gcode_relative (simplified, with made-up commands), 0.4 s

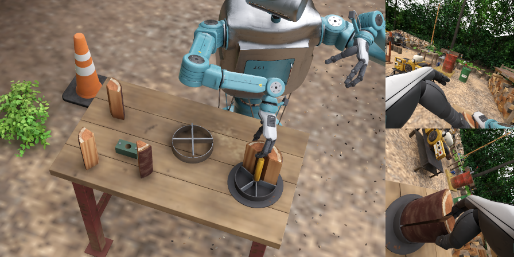R 567 -114 943, 13 -39 -91, 99 11 9, 52, tips 16 12 125, 21 79 125, 4 80 125. L 465 138 1208, 31 -82 -49, -95 -29 -11, 96, tips 15 12 123, 21 -106 124, 4 -106 125. Base. Camera 1598 -474 2391, -61 7 -79, 8 100 3

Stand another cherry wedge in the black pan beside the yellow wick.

T1 G91 G1 X0.0 Y-0.1 Z2.0 A0.0 B0.0 C0.0 S60.2
T1 M100 (thumb) 0.1 -4.7 0.2
T1 M100 (index) -0.1 4.1 0.0
T1 M100 (middle) 0.0 2.4 0.1
